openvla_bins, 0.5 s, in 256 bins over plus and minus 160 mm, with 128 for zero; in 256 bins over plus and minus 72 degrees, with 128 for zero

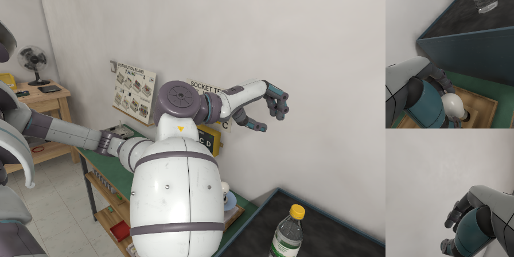R 188 -24 535, 69 50 53, 65 -75 -14, 25, tips 21 35 153, 30 80 155, 6 81 155. L 14 323 811, -2 90 45, -99 5 -14, 46, tips 22 -24 153, 34 -89 154, 9 -90 155. Base. Camera 772, 4 -89 -45

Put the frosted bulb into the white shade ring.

128 128 128 128 128 128 54 128 128 128 128 128 128 128 128 128 98 72 136 127 122 97 67 128 128 128 128 128 128 128 128 128 128 128 128
